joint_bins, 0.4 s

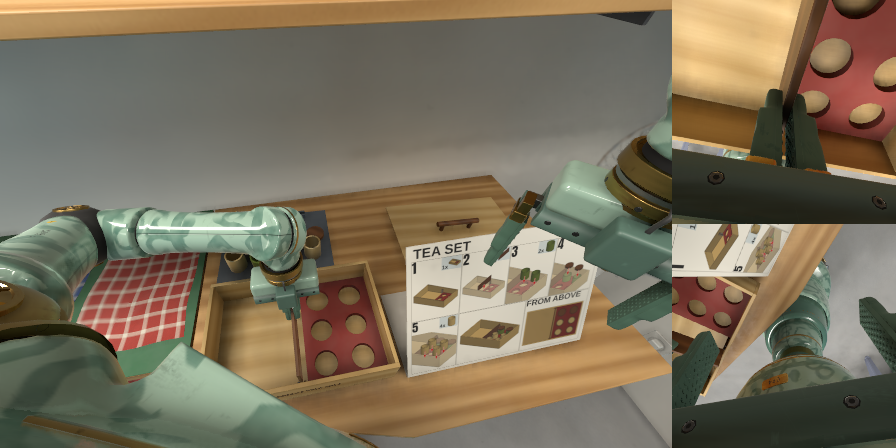R joints 132 34 -109 122 146 -92 120, 343 -115 389, 0 1 -100, -21 -98 -1, 110. L joints 43 55 -64 132 102 -112 141, 281 205 133, -13 -8 -99, 58 -81 -1, 5. Torso joints 405. Base. Head 25 48. Camera 116 33 640, 61 28 -74, 42 -91 0

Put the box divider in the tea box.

128 128 128 128 128 128 128 255 126 128 130 123 130 132 121 0 128 128 128 128 128 128
